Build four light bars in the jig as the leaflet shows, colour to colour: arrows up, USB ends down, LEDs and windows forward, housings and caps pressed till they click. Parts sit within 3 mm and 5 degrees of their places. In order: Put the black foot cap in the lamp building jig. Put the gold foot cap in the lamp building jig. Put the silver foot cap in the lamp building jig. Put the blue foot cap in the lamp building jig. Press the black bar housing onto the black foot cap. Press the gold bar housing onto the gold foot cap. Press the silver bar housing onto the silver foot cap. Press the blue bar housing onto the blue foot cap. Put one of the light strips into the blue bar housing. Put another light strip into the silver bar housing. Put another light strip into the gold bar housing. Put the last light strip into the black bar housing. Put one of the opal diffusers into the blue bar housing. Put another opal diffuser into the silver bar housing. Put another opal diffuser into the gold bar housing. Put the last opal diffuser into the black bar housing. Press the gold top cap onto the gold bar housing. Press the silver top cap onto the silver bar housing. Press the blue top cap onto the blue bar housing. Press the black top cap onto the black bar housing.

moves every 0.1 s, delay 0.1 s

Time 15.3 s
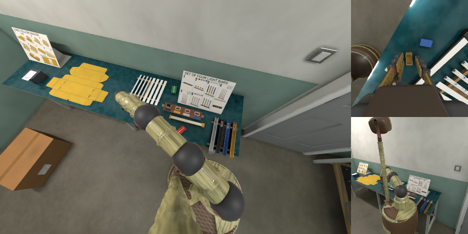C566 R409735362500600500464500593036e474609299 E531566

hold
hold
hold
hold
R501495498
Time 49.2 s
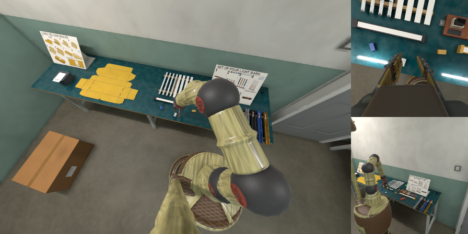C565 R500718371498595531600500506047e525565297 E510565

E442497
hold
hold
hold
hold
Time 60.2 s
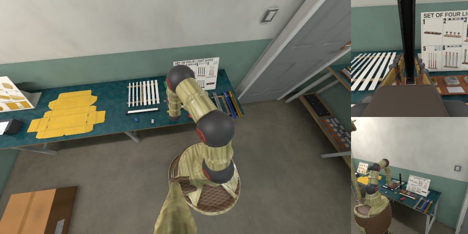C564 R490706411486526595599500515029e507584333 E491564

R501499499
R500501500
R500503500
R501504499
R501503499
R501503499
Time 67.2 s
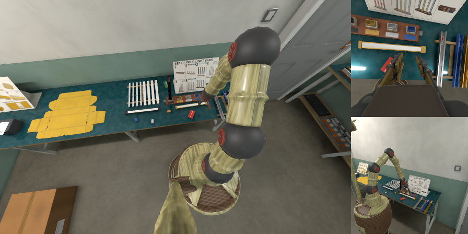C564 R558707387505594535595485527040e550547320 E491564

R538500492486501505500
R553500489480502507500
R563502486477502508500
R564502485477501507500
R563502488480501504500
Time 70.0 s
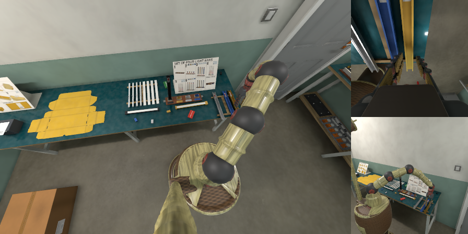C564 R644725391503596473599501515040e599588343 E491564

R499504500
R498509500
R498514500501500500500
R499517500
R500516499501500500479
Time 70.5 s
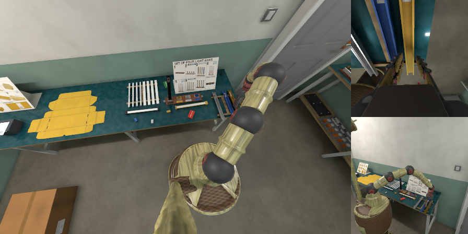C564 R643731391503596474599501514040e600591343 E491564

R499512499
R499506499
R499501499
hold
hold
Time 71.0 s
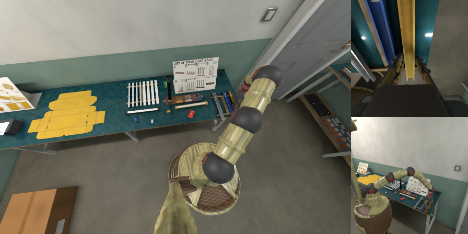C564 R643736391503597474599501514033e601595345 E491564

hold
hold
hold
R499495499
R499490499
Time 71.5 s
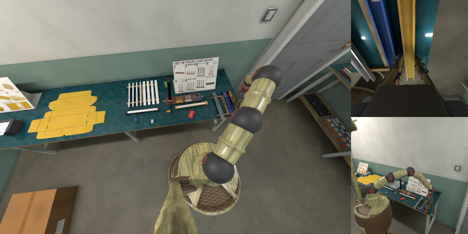C564 R643736391503597474599501514029e601595345 E491564

R500481500501501499500
R500473501502501497500
R499464505506502494500
R495460507510503492500
R487458510515504490500
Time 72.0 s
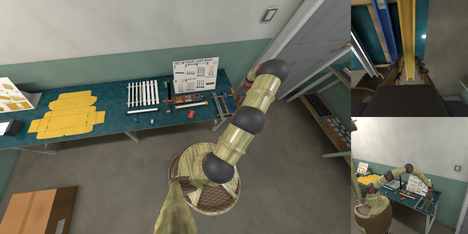C564 R643724393509598480599494512029e597586341 E491564

R477460512519504490500
R465463514521504492500
R455469514521503495500
R447476513520501499500
R442480513519499502500
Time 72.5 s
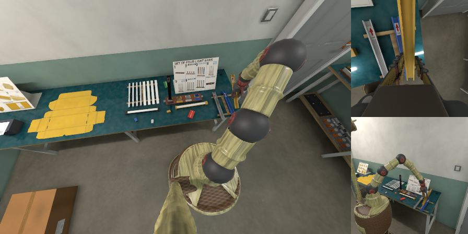C564 R627705400523596515597477499029e582560330 E491564

R440484512518497504500
R439488510517496506500
R438491508515495507500
R436493507514494507500
R433496507513492507500
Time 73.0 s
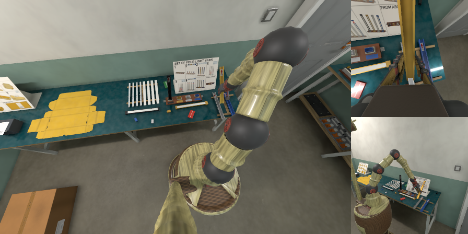C564 R595698407514588545599485499029e569549323 E491564

R433497506512491508500
R435497504512492507500
R435497503513491507500
R435498503513491507500
R436499503513491506500e479512518
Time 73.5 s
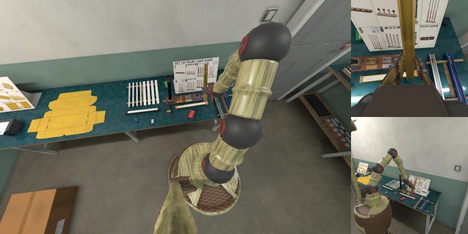C564 R561697410496576565599496511029e558547325 E491564

R437500502514491505500e476518521
R437501503516492505500e473524524
R439504503518494505500e468532528
R443504505520497504500
R451509506520500504500
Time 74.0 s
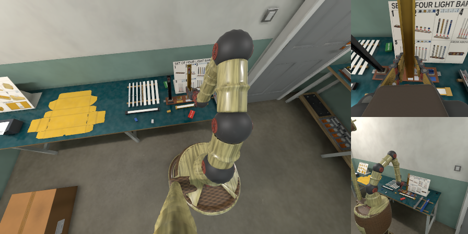C564 R527697412481553583597500522029e544556334 E491564

R460512506519503504500
R473515504516504504500
R484515502511504503500
R494513501506503501500
R499509500502503500500
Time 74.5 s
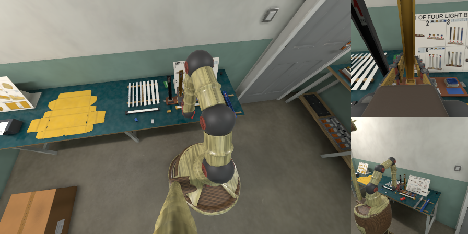C564 R512704414484528595599501517029e525579346 E491564

R501503499501502500500
R501500499
hold
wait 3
R502498500
hold
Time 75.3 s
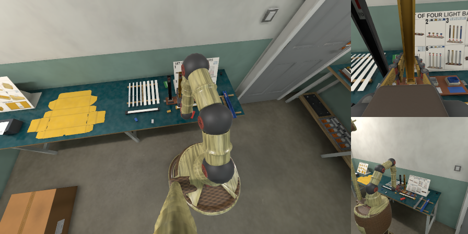C564 R511706415486526595599500515029e522583348 E491564

hold
R502498499
hold
hold
R501500499
R501502499
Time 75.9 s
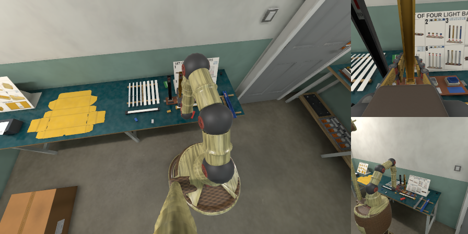C564 R512706415486526595599500515029e522583348 E491564

R501503498
R501503498
R501503499
R501503499
R502504499
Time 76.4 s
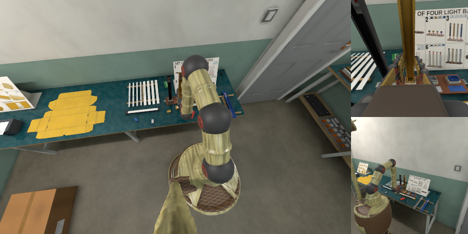C564 R511709415486526595599500515029e522586349 E491564

R502504499
R501506499
R501499500500500500500
hold
hold
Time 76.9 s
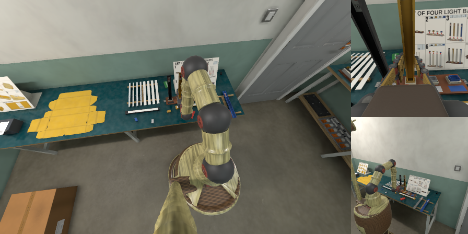C564 R511709415486526596599500515029e521587350 E491564

hold
hold
hold
hold
hold
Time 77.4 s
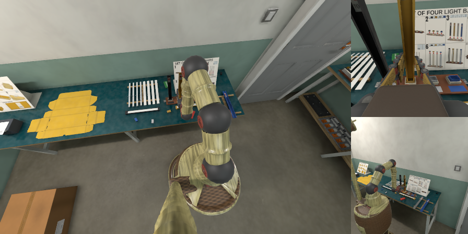C564 R512709415486526596599500515029e522587349 E491564

hold
R501497498499500500500
R501496498
R501495499
R501495500
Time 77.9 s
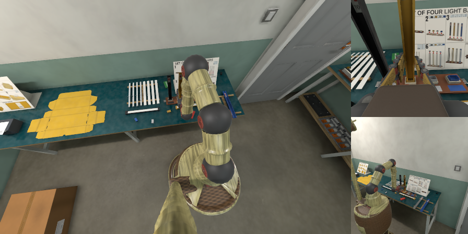C564 R512709414486527595599500515029e522586349 E491564

hold
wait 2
R501499499
hold
R501501498
R501503499
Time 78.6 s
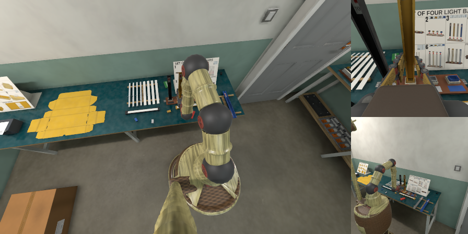C564 R512709414486527595599500515029e522585349 E491564

R501504499
R501504499
R501506499
R501499500500500500500
hold
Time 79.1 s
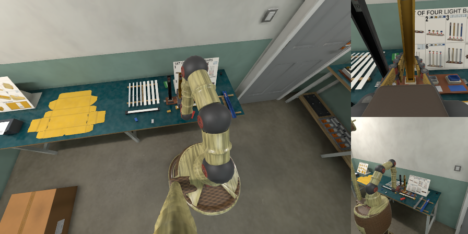C564 R511710415486526596599500515029e521587350 E491564

hold
hold
hold
hold
R501498498
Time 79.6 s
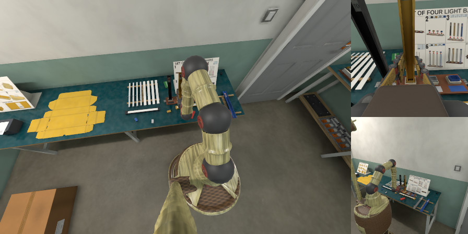C564 R511710415486526595599500515029e522587349 E491564

hold
hold
R501497499
R501496499
R501495499
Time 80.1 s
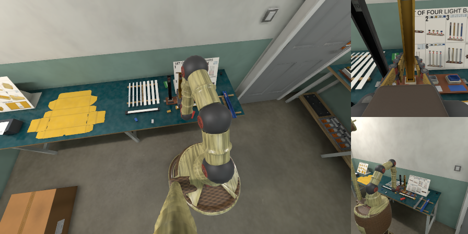C564 R512709414486526595599500515029e522587349 E491564

R501495499
hold
hold
hold
R501498500
R500499502
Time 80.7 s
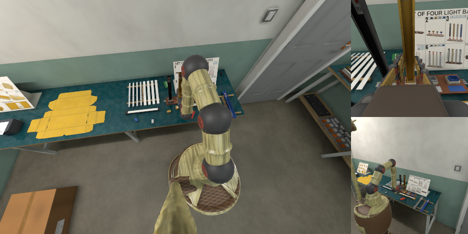C564 R511708414486526595599500515029e522586348 E491564

R500501502
R501503500
R501504499
R501504499
R501506499
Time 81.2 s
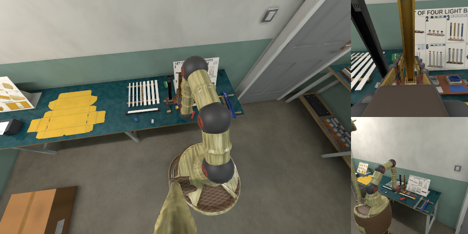C564 R511710415486526596599500515029e521587349 E491564

R501499500500500500500
R501499499499500500500
hold
hold
hold
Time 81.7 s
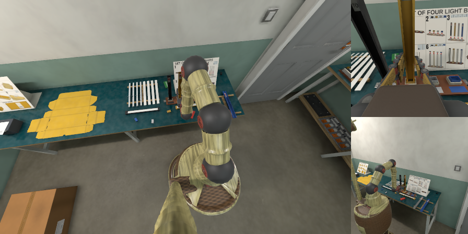C564 R511710415486526596599500515029e521587349 E491564

hold
hold
hold
R501497499
R501496499
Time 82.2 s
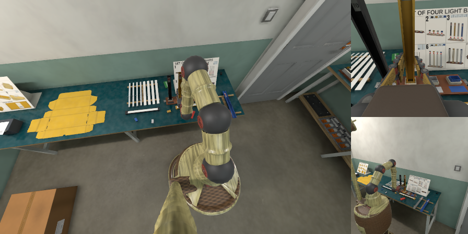C564 R511710415486526595599500515029e521587349 E491564

R501495499
R501495499
hold
hold
R501498499
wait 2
R501499498
R500500497
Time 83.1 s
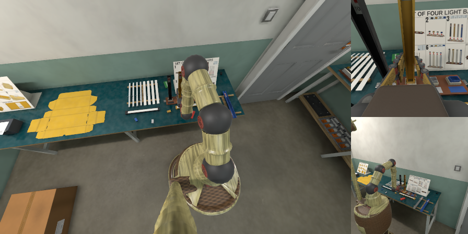C564 R511708415486526595599500515029e522586348 E491564

R500502497
R501503499
R501504499
R501505499
R501507499
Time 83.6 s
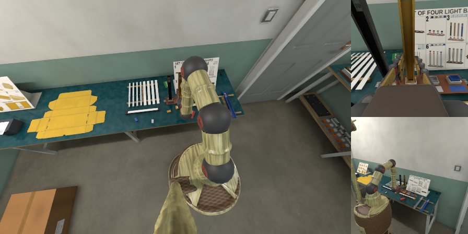C564 R511710415486526596599500515029e521587349 E491564

R501499499
hold
hold
hold
hold
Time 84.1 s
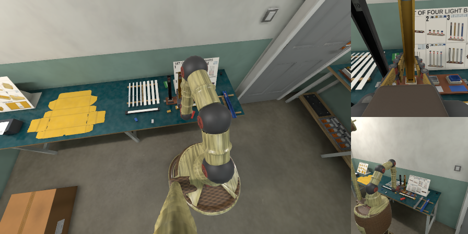C564 R511710415486526595599500515029e521587349 E491564

hold
hold
hold
R501497499
R501496499
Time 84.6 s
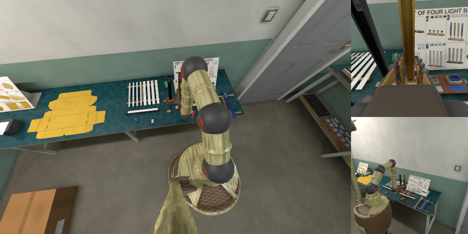C564 R511710415486526596599500515029e521587349 E491564

R501495499
R501495499
hold
R501497500
hold
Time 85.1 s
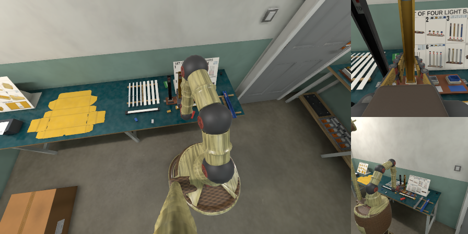C564 R511709414486526595599500515029e521586348 E491564

hold
hold
R503499500
R504500500
R503502500
R502503499
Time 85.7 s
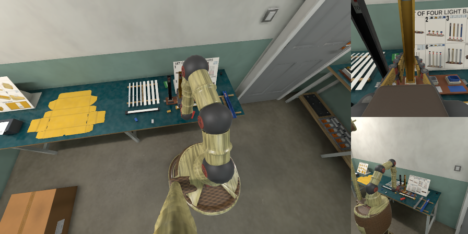C564 R512709415486526595599500515029e522586349 E491564

R501504499
R501505499
R501507499
R501499500
hold
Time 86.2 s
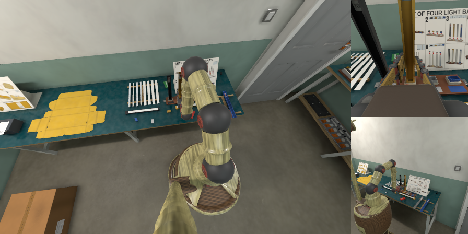C564 R511710416486525596599499515029e521588351 E491564

hold
hold
hold
hold
R502498498
R502496498
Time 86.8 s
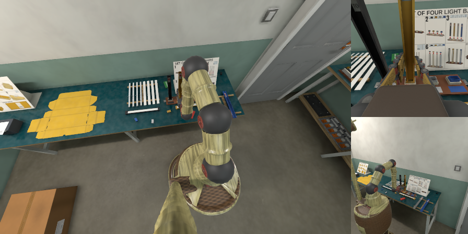C564 R512710415486526596599500515029e522587349 E491564

R501495498
R501494499
hold
hold
hold
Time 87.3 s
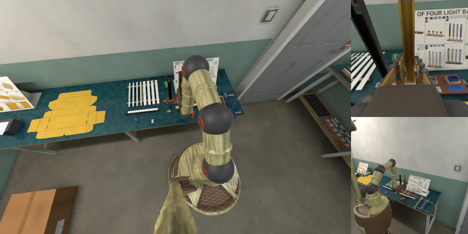C564 R512708415486526595599500515029e522586348 E491564

R500499499
R499500498
R499501498
R500502498
R501503499
R501504499
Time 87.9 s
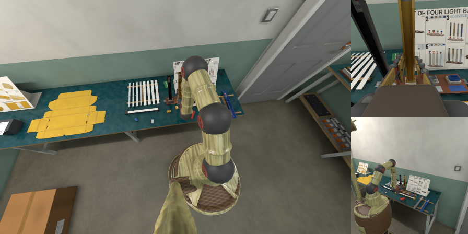C564 R511710414486526596599500515029e521587349 E491564

R501506499
R501499500500500500500
hold
hold
hold
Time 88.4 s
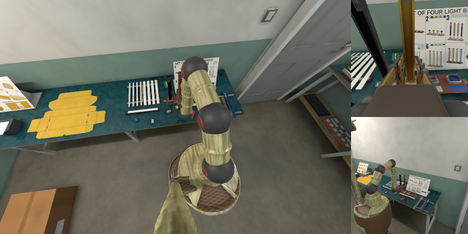C564 R511710415486526596599500515029e521587349 E491564

hold
hold
hold
R501498498499500500500
R501497498
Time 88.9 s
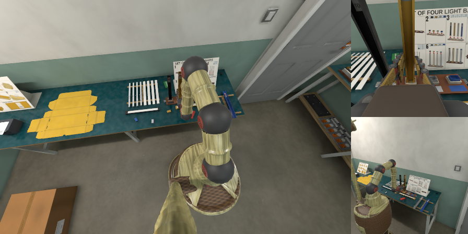C564 R511710415486526596599500515029e521587349 E491564

R501495499
R501494499
R501494499
R501495499
hold
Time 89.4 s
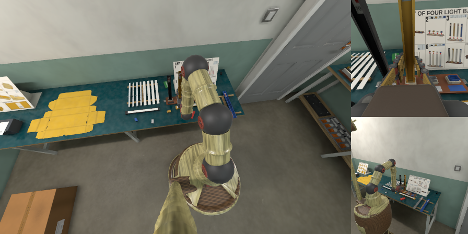C564 R511708414486527595599500515029e521585348 E491564

hold
hold
R501498500501500500500
R501498500502500500500
R501498500503500501500
R501498500503500501500
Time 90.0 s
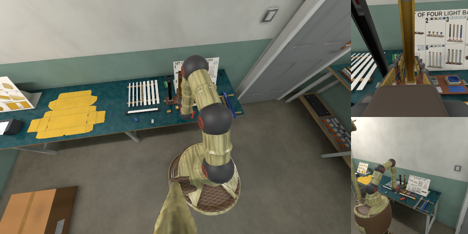C564 R511708414486525596599500515029e521586348 E491564

R502498500504500501500
R502498500505500501500
R501498500
hold
hold
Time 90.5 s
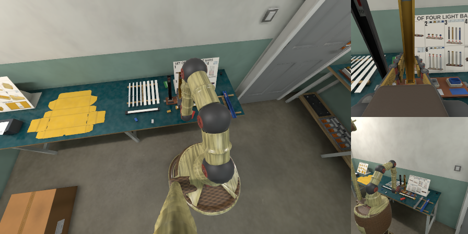C564 R511708415486519597599500515029e521590350 E491564

hold
R501499499
R501501500
R501503500
R501504499
R501504499
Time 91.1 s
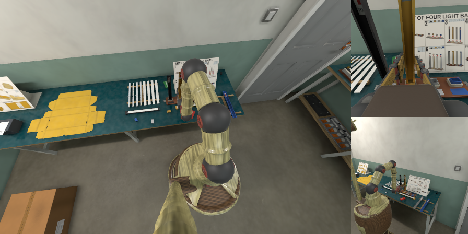C564 R511709415486519597599500515029e521591350 E491564

R501504499
R501504499
R501504499
R501503499
hold
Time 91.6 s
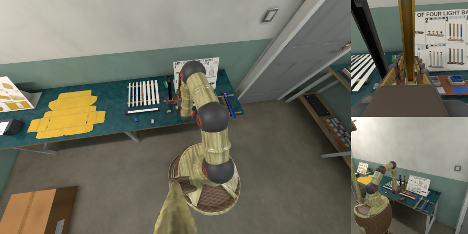C564 R511712415486519597599500515029e521594351 E491564

hold
R501502498499500500500
R501505498498500500500
R501508497497500499500
R501511496496500499500
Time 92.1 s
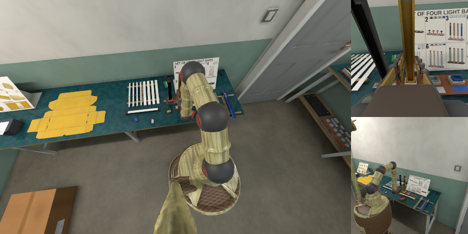C564 R511713415486519597599500515029e521595352 E491564

R502513496495500499500
R502515495494500499500
hold
R502514495
R502508497496500500500
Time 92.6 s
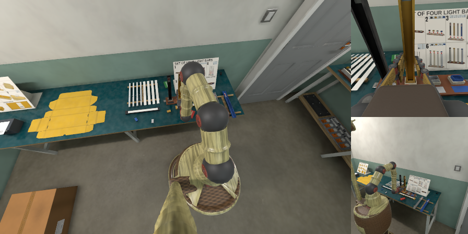C564 R511713417486519597599500514029e520596354 E491564

R502502498498500500500
R501501498499500500500
hold
hold
hold
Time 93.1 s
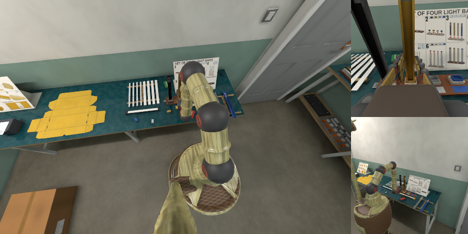C564 R511713416486519597599500514029e520595352 E491564

R501497498500500500500
hold
R501498499
hold
R501498499500500500511
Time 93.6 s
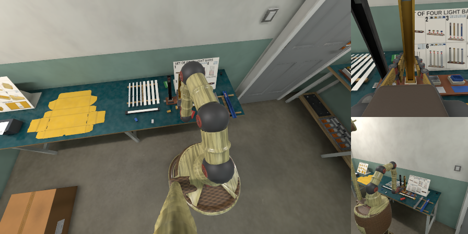C564 R511713415486519597599500514029e520595351 E491564

hold
hold
hold
hold
hold
hold
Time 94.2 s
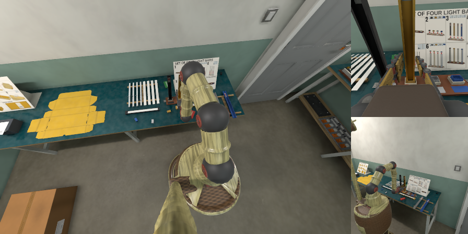C564 R511713415486519597599500514041e520595351 E491564

hold
hold
hold
hold
R502500495
